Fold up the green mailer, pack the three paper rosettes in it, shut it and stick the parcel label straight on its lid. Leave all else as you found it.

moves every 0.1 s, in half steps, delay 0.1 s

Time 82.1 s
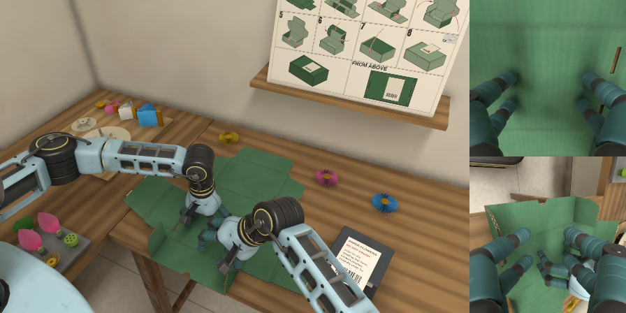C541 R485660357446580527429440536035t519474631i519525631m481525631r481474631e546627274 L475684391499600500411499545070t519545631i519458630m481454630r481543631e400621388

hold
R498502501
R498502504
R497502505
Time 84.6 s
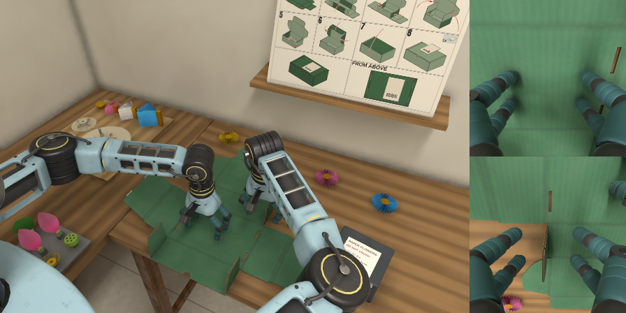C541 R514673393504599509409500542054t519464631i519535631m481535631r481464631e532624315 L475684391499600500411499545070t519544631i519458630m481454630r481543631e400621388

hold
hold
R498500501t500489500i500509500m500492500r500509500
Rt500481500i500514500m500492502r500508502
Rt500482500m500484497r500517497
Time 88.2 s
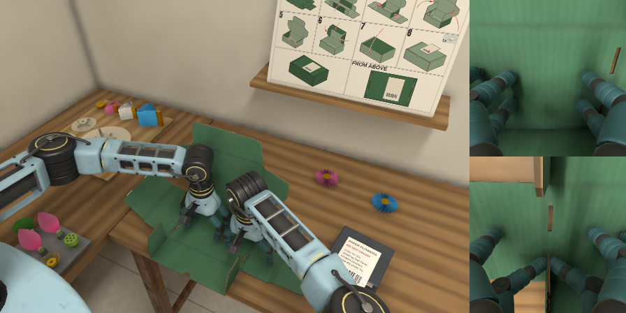C541 R504683375504599510410499543093t518442631i519552631m481507625r481493625e539630303 L475684391499600500411499545070t518544631i519457630m481454630r481543631e400621388

Rt501503502i500500502 L497514503
L497496503
L493468501
L490434498500502497500i500499501
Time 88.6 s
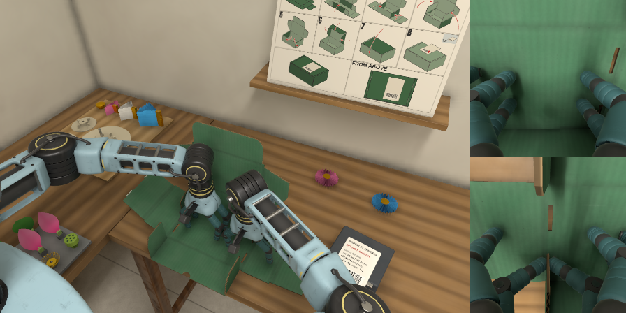C541 R504683375504599509409500542093t519442632i519551632m481507625r481493625e539630303 L475683391499600500411499545071t518544631i519456630m481454631r481544631e400621388

L480412488502506496500t500501499i500498500m500500501r500502500
L464414470503514497500m500499500
L446426459506520498500i500499500
L434434454506526498500t500501500
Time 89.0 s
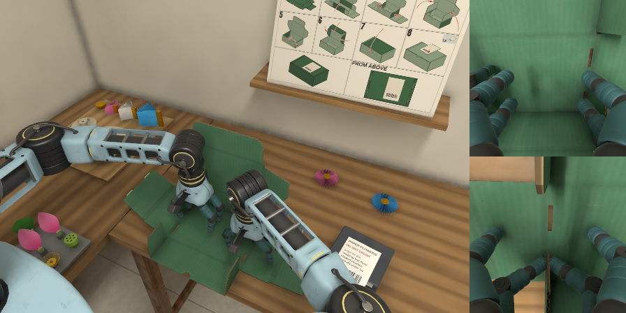C541 R504683375504599509409499542093t519442632i519551632m481507625r481493625e539629303 L471670388501600502413500549074t519545631i519455631m481455631r481545631e395616391

L421448460506522498500
L411468473
L413498488500506500500
L429532497
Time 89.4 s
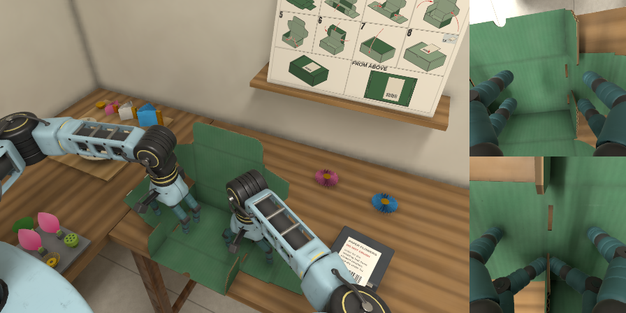C541 R504683375504599509409499542093t519442632i519551632m481507625r481493625e539629303 L458662382504600505419500559075t519546631i519454631m481454631r481545631e383612394

L453554501
L476562502
L493550501
L498532501
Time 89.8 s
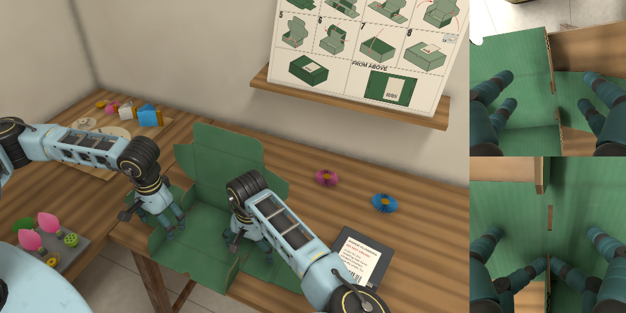C541 R504683375504599509409499542093t519442632i519551632m481507625r481493625e539629303 L450670382504600504420500559075t519546631i519454631m481454631r481545631e373615394

hold
hold
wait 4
L503500503
hold
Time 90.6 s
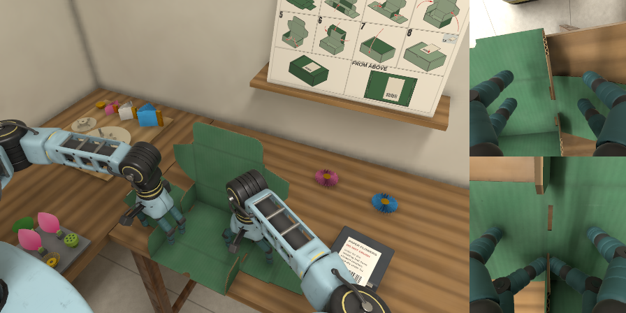C541 R504683375504599509409499542093t519442632i519551632m481507625r481493625e539629303 L450673382503600504419500559075t519546631i519455631m481454631r481545631e373617394

hold
hold
Lt500494500i500506500
Lt500477500i500515500
Lt500480502i500513501
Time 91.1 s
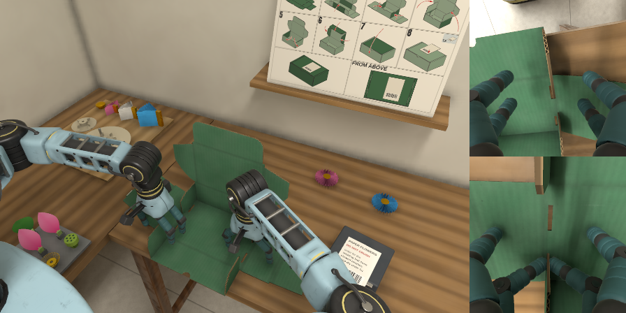C541 R504683375504599509409499542093t519442632i519551632m481507625r481493625e539629303 L450672382503600504419500559073t519545631i519455631m481454631r481545631e373617394

Lt500482501i500517498
Lt500483499i500517497
Lt500481498i500516497
Lt500484497i500516495
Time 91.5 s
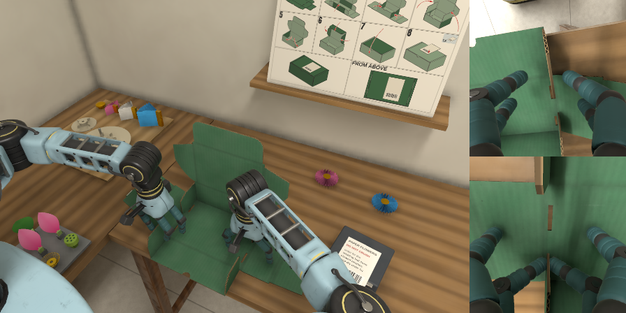C541 R504683375504599509409499542093t519442632i519551632m481507625r481493625e539629303 L450672382503600504419500559032t519521632i519473630m481454631r481545631e373617394

Lt500491498i500515494
Lt500496499i500515494
Li500514493
Lt500498500i500514492
